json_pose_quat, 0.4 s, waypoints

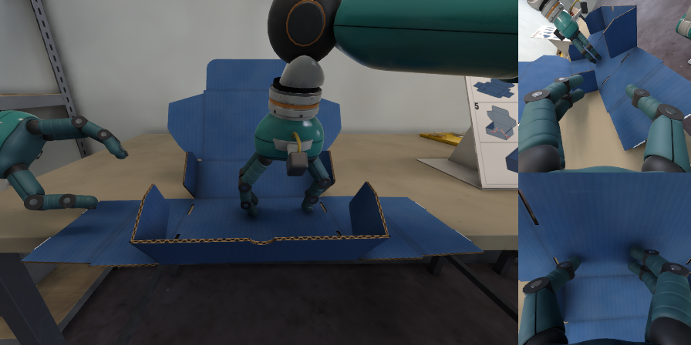R 488 -34 801, 21 4 -98, -5 100 3, 71, tips 0 -45 146, 12 44 147, -12 42 146. L 464 222 861, 3 -92 -39, -59 30 -75, 60, tips 0 39 145, 12 -38 147, -12 -38 147. Base. Head 0 22. Camera 191 0 973, 93 0 -37, 0 -100 0
{"right": {"position": [0.488, -0.034, 0.801], "rotation": [0.106, -0.022, 0.994, 0.020], "gripper": 0.071, "thumb": [0.000, -0.045, 0.146], "index": [0.012, 0.044, 0.147], "middle": [-0.012, 0.042, 0.146]}, "left": {"position": [0.464, 0.222, 0.861], "rotation": [0.160, 0.268, -0.791, 0.527], "gripper": 0.060, "thumb": [0.000, 0.039, 0.145], "index": [0.012, -0.038, 0.147], "middle": [-0.012, -0.038, 0.147]}, "base": [0.000, 0.000, 0.000], "head": [-0.001, 0.384]}

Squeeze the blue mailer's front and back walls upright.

{"right": {"position": [0.488, -0.038, 0.791], "rotation": [0.103, -0.023, 0.994, 0.026], "thumb": [0.000, -0.046, 0.147], "index": [0.012, 0.040, 0.147], "middle": [-0.012, 0.043, 0.146]}, "left": {"position": [0.464, 0.220, 0.853], "rotation": [0.345, 0.448, -0.688, 0.455]}, "base": [0.001, 0.000, 0.000]}
